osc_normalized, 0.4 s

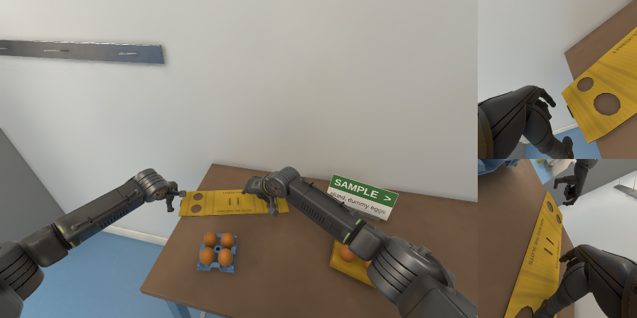R 660 1 35, 41 -12 -90, 33 94 3, 61, tips 13 -11 103, 13 89 104, 5 37 62, -9 33 55, -18 33 50. L 615 286 24, 1 0 -100, -98 -17 -1, 38, tips 13 -5 96, 13 -74 97, 5 -37 62, -8 -34 55, -18 -33 50. Base. Camera 143 10 569, 81 8 -58, 10 -100 0

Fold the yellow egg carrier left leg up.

[-0.003, -0.004, -0.007, 0.000, 0.000, 0.000, -0.51, 0.000, 0.000, 0.000, 0.000, 0.000, 0.000, 0.000, 0.000, 0.000, 0.000, 0.000, 0.000, 0.000, 0.000, 0.000, 0.001, 0.004, -0.004, 0.000, 0.000, 0.000, 0.04, 0.000, 0.000, 0.000, 0.000, 0.000, 0.000, 0.000, 0.000, 0.000, 0.000, 0.000, 0.000, 0.000, 0.000, 0.000, 0.000, 0.000, 0.000]
